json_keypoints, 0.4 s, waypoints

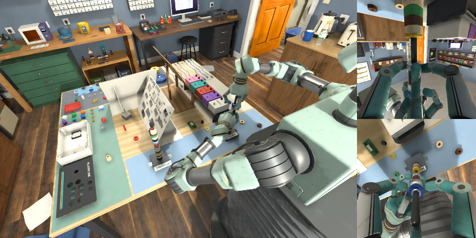R 459 -51 245, 0 0 -100, -84 -55 0, 40, tips 0 -28 132, 24 13 133, -24 14 133. L 463 -46 195, 58 -80 -18, 65 58 -49, 27, tips 0 16 138, 20 -16 151, 19 10 120. Base. Camera -75 504 857, 66 -27 -70, -42 -91 -5
{"right": {"points": [459.5, -51.4, 365.2, 484.4, -34.8, 245.3, 434.5, -67.4, 245.2], "thumb": [0.0, -28.1, 132.1], "index": [23.9, 13.4, 132.9], "middle": [-24.4, 13.6, 132.7]}, "left": {"points": [393.2, 49.8, 216.2, 477.7, -32.3, 183.4, 447.3, -59.4, 206.3], "thumb": [0.0, 16.5, 138.5], "index": [19.8, -16.4, 150.8], "middle": [19.5, 10.1, 119.9]}, "base": [0.0, 0.0, 0.000]}

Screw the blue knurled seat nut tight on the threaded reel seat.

{"right": {"points": [459.4, -51.6, 364.9, 478.0, -28.7, 244.9, 440.0, -74.6, 245.0], "thumb": [0.0, -27.2, 132.2], "index": [23.7, 13.4, 132.9], "middle": [-24.4, 13.7, 132.8]}, "left": {"points": [390.9, 47.9, 217.1, 470.0, -39.2, 188.3, 449.3, -57.4, 204.0], "thumb": [0.0, 2.9, 130.2], "index": [9.0, -2.7, 145.5], "middle": [19.3, 9.8, 120.3]}, "base": [0.1, -0.1, 0.000]}
